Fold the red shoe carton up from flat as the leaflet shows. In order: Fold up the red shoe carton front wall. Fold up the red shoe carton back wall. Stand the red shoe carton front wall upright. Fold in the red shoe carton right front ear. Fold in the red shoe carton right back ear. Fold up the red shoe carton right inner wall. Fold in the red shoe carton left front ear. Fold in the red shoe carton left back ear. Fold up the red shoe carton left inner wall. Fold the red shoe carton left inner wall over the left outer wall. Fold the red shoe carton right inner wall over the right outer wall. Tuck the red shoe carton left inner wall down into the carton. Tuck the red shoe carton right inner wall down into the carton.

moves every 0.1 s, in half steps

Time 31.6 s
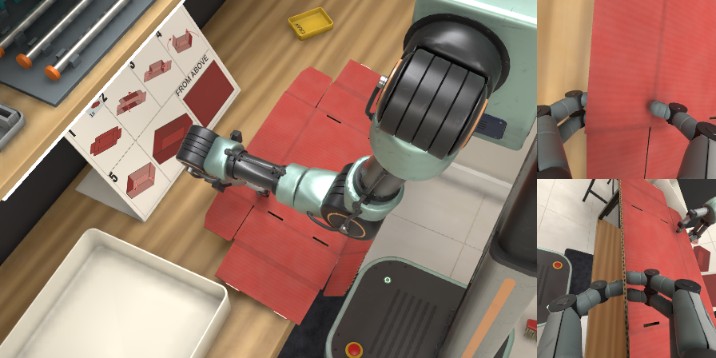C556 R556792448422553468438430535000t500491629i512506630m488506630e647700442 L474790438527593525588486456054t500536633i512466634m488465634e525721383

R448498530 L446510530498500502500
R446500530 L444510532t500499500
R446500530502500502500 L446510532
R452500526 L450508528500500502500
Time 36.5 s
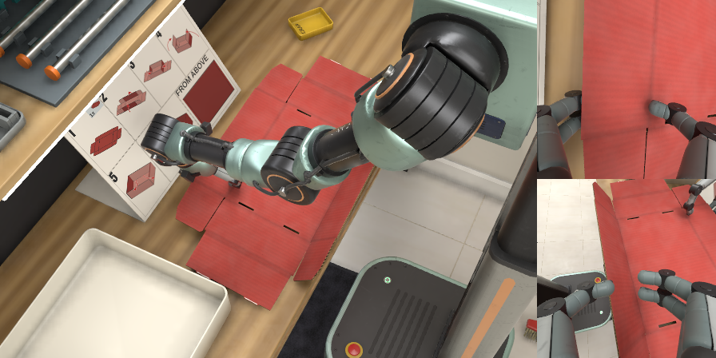C556 R538779453447571454423482562026t500477629i512521630m488521631e633709442 L461793445533592520586479454053t500535633i512465634m488465634e503709393

R416522546498500498500
R418528548 Li500501500
R432542540
R450556530 Li500501499
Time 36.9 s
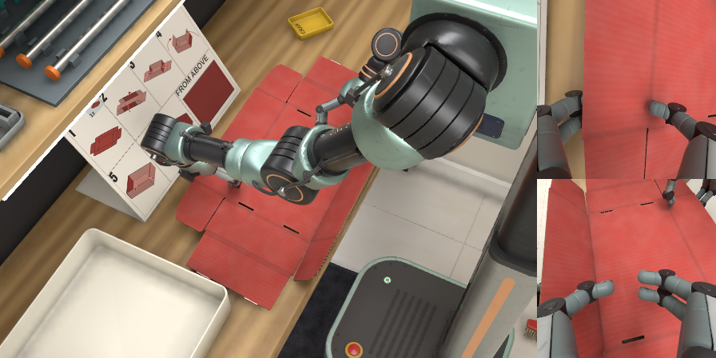C556 R521786463447571453423484562026t500477629i512521630m488521631e618719453 L460793446533592520586479454053t500535633i512465634m488465634e503710393

R468556518
R482548510
R492540504
R498534502
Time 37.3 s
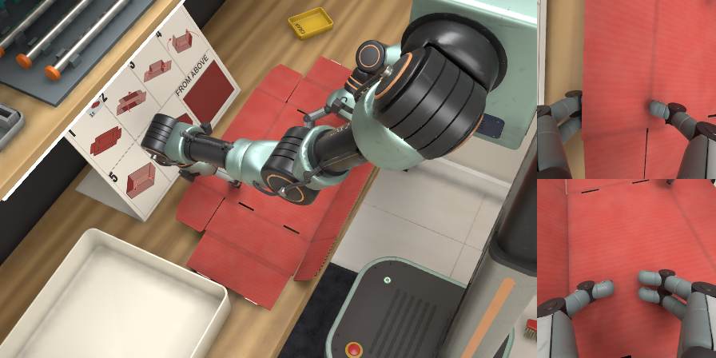C556 R516797466447571453423483562026t500477629i512521630m488521630e610722458 L461793445533592520586479454053t500535633i512466634m488465634e503710393

R502534500
R504538500
R508532500m500502503
Rt500500501m500503504 Li500504498
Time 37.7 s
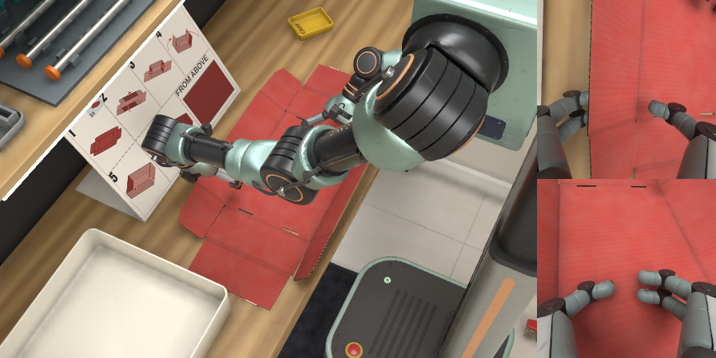C556 R515801466446571454424483562025t500478628i512521630m488520628e608722460 L461793445533592520586478454054t500535633i512462635m488465634e503709394

Rm500503504 Li500505498
Rm500503505 Li500506497
Rt500499502 L500494502502500502500
R510522500t500499503m500504506 L510488504508496508500i500507497
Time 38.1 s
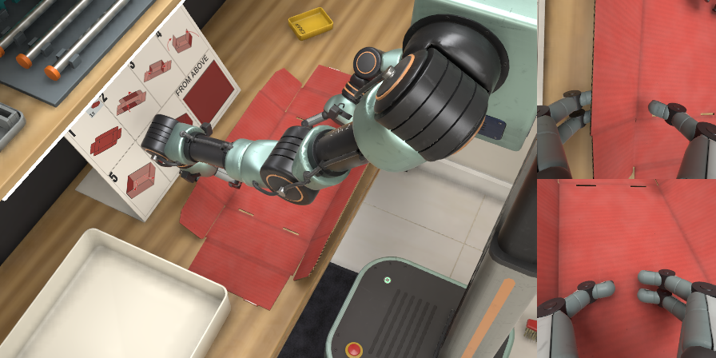C556 R515801466447571454424483562025t500478628i512521630m488520628e608722459 L461793445533592521587479454054t500535633i512463635m488465634e503709393

R512524498 L520480504514494516500
R514526498m500505507 L530474502520492520500i500507497
Rt500499503 L536472506526492516500
Rm500505507 L542476508532494512500i500507497
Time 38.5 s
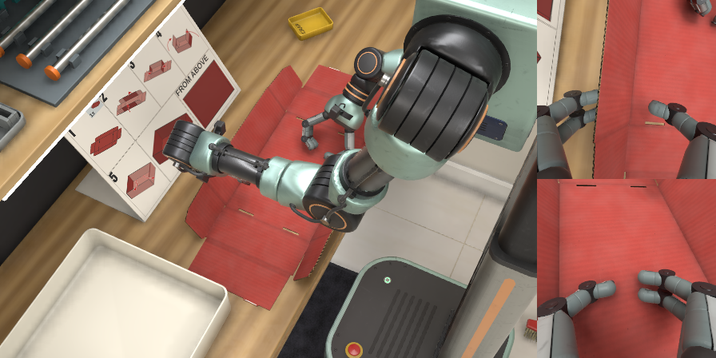C556 R515801466446571454424483562024t500479629i512521630m488521629e608722459 L466788446520591537591497458053t500535633i512465634m488465634e518718386

R512528498t500498503m500505507 L546480508536498504500
Rt500497503 L550484508536500498500
Rm500505507 L556488508536502494500
Rm500505507 L556492504530506488500i500506499
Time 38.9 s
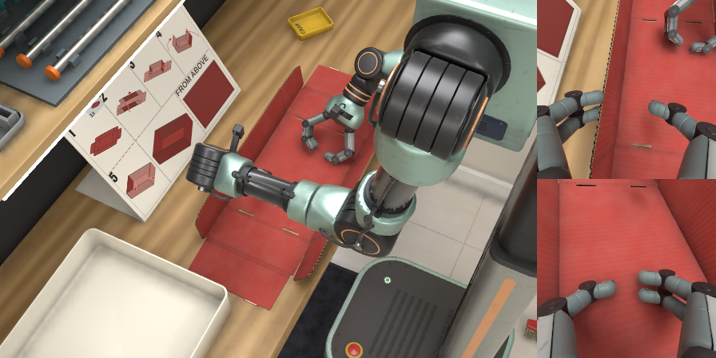C556 R515801466446571455424482563024t500479629i512521630m488521629e608722459 L476784448521578558591507459053t500535633i512467632m488464634e530722377

Rt500496503m500506508 L548496496514514480500i500505500m500502500
L538498494500520476500
Rt500495503m500506508 L536502490494518478500i500503501m500503500
Rt500495503 L540510484496512484500
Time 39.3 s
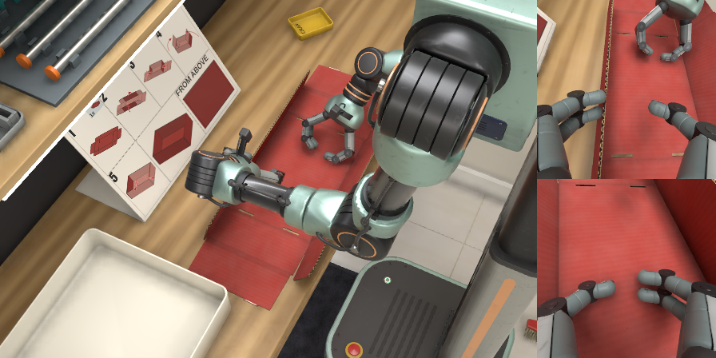C556 R515801466446571455424482563025t500478629i512521630m488520629e608722459 L484784446538573556586495449052t500535633i512469633m488463634e529722375

Rt500496504m500507509 L544520480498506492500i500502501m500504500
Rt500496504m500508509 L542524480i500499501m500505500
Rm500509509 L532522486498502498500i500496501m500506500
L520518492m500507499
